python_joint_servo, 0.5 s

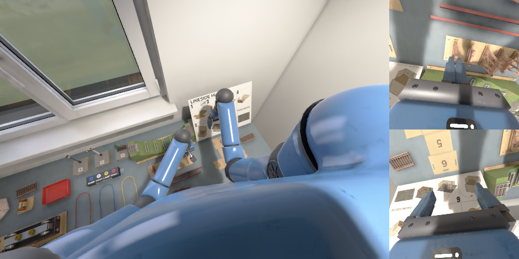R joints 14 8 106 0 -114 -14, 460 -309 193, 0 0 -100, 0 100 0, 94. L joints -44 11 84 0 -96 44, 386 -83 97, 0 0 -100, 0 100 0, 5. Torso joints 771. Base. Camera 92 -24 919, 45 -18 -87, -36 -93 0
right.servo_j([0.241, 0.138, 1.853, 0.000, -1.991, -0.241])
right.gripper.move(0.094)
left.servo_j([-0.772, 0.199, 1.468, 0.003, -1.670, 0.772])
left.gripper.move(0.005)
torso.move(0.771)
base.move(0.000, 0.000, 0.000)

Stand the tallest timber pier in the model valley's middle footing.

right.servo_j([0.240, 0.139, 1.851, -0.001, -1.991, -0.240])
left.servo_j([-0.712, 0.224, 1.610, 0.004, -1.837, 0.714])
left.gripper.move(0.000)
